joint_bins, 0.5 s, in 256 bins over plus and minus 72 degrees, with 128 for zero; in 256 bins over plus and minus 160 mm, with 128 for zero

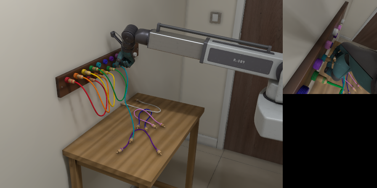R joints -5 97 225 -22 -79 109, 845 12 267, 43 29 -85, -2 -94 -33, 0, tips 18 37 104, 19 61 104, 7 33 70, -8 29 64, -17 31 56. Torso joints 703. Base. Camera 149 1295 784, 36 -83 -42, -91 -40 1

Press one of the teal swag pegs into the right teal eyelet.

128 130 110 129 127 123 0 127 120 132 126 137 132 128 128 128 128 128 129 128 128 128 128 128 128 128
